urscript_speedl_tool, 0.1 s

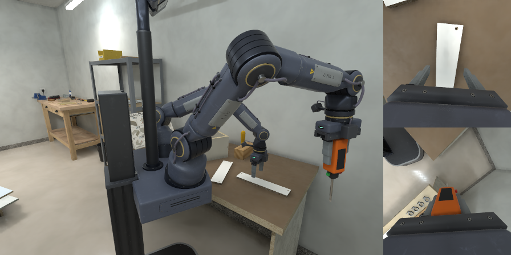R 429 256 537, 8 100 -2, 98 -8 21, 42. L 356 532 958, 0 100 0, 67 0 74, 84. Base. Camera 597, 0 27 96, 100 1 0

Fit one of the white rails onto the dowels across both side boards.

speedl(in_tool([0.000, 0.000, 0.000, 0.00, 0.00, 0.00]), a=5) # right
rq_move(181) # right
speedl(in_tool([-0.064, -0.001, 0.101, 0.00, 0.00, 0.00]), a=5) # left
rq_move(60) # left
set_base([0.000, 0.000, 0.00])
